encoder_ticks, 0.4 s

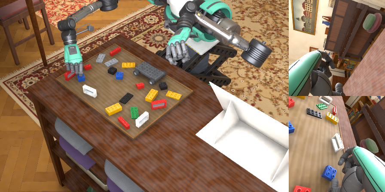R joints 103 13 -73 46 100 -71 -43, 694 -6 871, 1 0 -100, 30 95 0, 21, tips 16 22 106, 17 72 107, 6 43 74, -10 40 66, -21 39 60. L joints 130 85 -75 131 47 -104 29, 464 427 1099, 16 65 -74, -92 -16 -35, 24, tips 16 -20 106, 17 -74 107, 6 -44 75, -10 -40 66, -21 -39 60. Torso joints 125. Base. Camera 1163 1217 1969, -40 -59 -70, -82 57 -1
3222,2193,1217,2574,3189,1246,1557,21,16,22,106,17,72,107,6,43,74,-10,40,66,-21,39,60,3530,3020,1192,3544,2587,864,2376,24,16,-20,106,17,-74,107,6,-44,75,-10,-40,66,-21,-39,60,125,0,0,2048

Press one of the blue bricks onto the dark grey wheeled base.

3203,2191,1190,2570,3207,1276,1536,18,16,25,106,17,70,107,7,44,75,-10,40,67,-21,39,60,3530,3020,1192,3544,2587,864,2376,24,16,-20,106,17,-74,107,6,-44,75,-10,-40,66,-21,-39,60,126,0,0,2048
